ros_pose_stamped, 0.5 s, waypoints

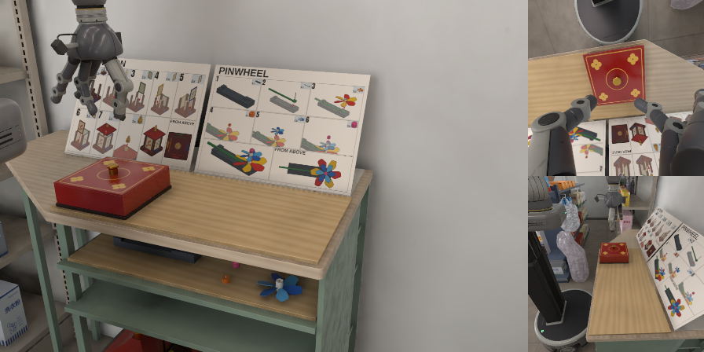R 452 -45 224, 0 -2 -100, 33 94 -2, 63, tips 0 -44 176, 30 124 157, 0 42 178, -30 123 159. Camera -474 -620 480, 90 21 -37, 23 -97 0
pose: {position: {x: 0.4523, y: -0.0448, z: 0.2238}, orientation: {x: 0.168, y: 0.986, z: -0.011, w: 0.003}}
gripper: {position: 0.0631}
thumb: {thumb_x: 0.0000, thumb_y: -0.0443, thumb_z: 0.1759}
index: {index_x: 0.0303, index_y: 0.1244, index_z: 0.1570}
middle: {middle_x: 0.0000, middle_y: 0.0421, middle_z: 0.1782}
ring: {ring_x: -0.0303, ring_y: 0.1228, ring_z: 0.1587}

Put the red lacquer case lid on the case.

finished: true
